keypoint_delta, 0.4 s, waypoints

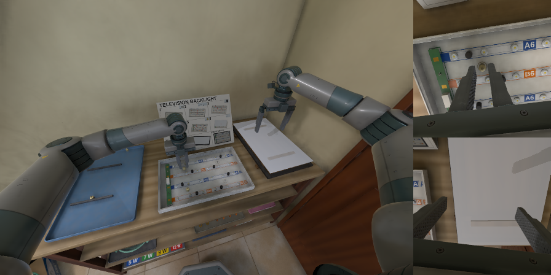R 327 437 570, 0 100 0, 99 0 14, 128. L -118 571 436, 0 100 0, 97 0 25, 23. Base. Camera 610, 0 66 75, 100 0 0

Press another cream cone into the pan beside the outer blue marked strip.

R499499499501501501501501501 L433461523498501503499501502 B500501500
